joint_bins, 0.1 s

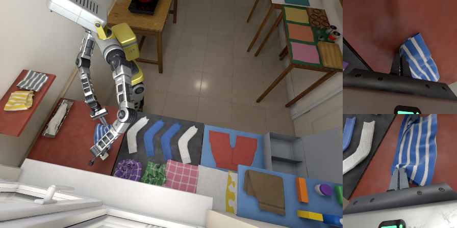R joints 47 -18 -91 60 58 -39 -8, 312 303 826, 0 67 -74, 100 -7 -6, 3. L joints 54 71 -86 67 108 -56 4, 403 489 807, 8 -23 -97, 29 -93 24, 4. Torso joints 476. Base. Camera 144 944 1980, -23 -37 -90, -87 50 2

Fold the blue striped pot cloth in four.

127 128 127 128 127 129 128 10 128 128 128 128 128 128 128 12 128 128 128 128
